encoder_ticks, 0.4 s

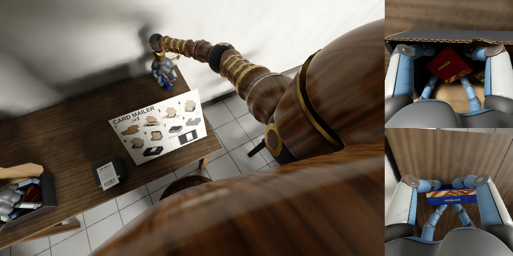R joints 23 63 -88 47 68 -73 -108, 839 -224 822, 0 0 -100, -70 72 0, 53, tips 0 -40 176, 35 -10 174, -9 33 173, -33 13 173. L joints 96 72 -115 93 75 -63 -46, 472 642 829, 7 -10 -99, -67 73 -12, 97, tips 0 59 179, 58 0 178, 0 -58 178, -58 0 179. Torso joints 460. Base. Camera 90 -26 1682, 37 -20 -91, -47 -88 0
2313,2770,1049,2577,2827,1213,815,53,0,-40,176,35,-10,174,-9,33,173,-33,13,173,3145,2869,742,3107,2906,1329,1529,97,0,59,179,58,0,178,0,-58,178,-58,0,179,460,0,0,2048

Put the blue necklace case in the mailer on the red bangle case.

2341,2795,1040,2641,2836,1180,852,39,0,-21,168,13,14,163,11,15,165,-14,-18,163,3153,2898,754,3143,2924,1314,1544,97,0,58,179,59,0,178,0,-58,178,-58,0,178,460,0,0,2048
